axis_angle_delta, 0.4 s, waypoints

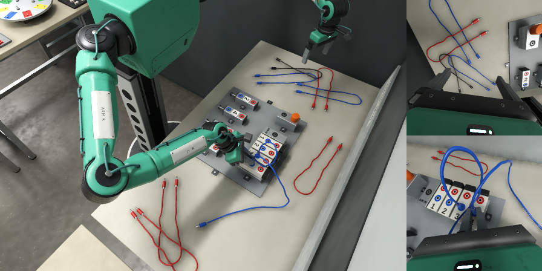R 572 -102 91, 58 34 -74, 50 -86 -1, 11. L 555 431 210, -1 0 -100, -39 -92 1, 110. Base. Camera 725 -598 956, -34 46 -82, 81 59 -1

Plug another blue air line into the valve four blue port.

right position: 0.0 0.0 -1.1; gripper: 0.0
left position: 0.0 0.0 0.0; rotation: -0.29 0.74 0.61 0.1
base: 0.0 0.0 0.0
